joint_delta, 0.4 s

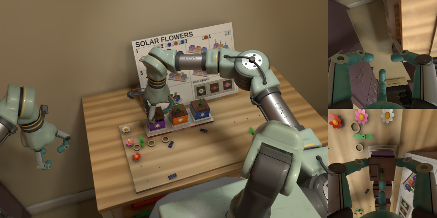R joints 104 6 -104 70 -99 94 -116, 563 25 90, 1 8 -100, 86 -51 -3, 58, tips 0 -40 142, 34 20 142, -28 16 136. L joints 115 65 -103 104 -118 119 -74, 447 387 146, 0 -1 -100, 30 -95 1, 42, tips 0 29 133, 25 -14 133, -25 -14 133. Torso joints 329. Base. Camera -115 177 847, 66 -18 -73, -29 -96 -3

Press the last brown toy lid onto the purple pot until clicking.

R492500498501497493504486t500512496i485492496m512494496 L500500500500500500500501t500500501i501500500m499500500 B500500500
